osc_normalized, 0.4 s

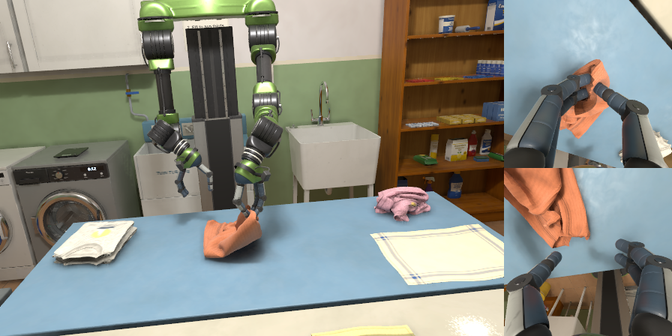R 492 -114 1001, 11 16 -98, -28 -94 -18, 79, tips 0 -48 146, 12 48 147, -12 48 147. L 763 45 1017, 15 -1 -99, 44 -89 8, 2, tips 0 15 144, 12 -3 147, -12 -4 145. Base. Camera 1710 -66 1458, -94 12 -31, 14 99 -6

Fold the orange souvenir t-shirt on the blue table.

[0.052, 0.191, -0.161, -0.107, 0.050, 0.122, -0.26, 0.000, 0.000, 0.000, 0.000, 0.000, 0.000, 0.000, 0.000, 0.000, 0.000, 0.000, 0.000, 0.000, 0.000, 0.000, 1.00, 0.000, 0.000, 0.000, 0.000, 0.000, 0.000, 0.000, 0.000, 0.000, 0.000, 0.000, 0.000]
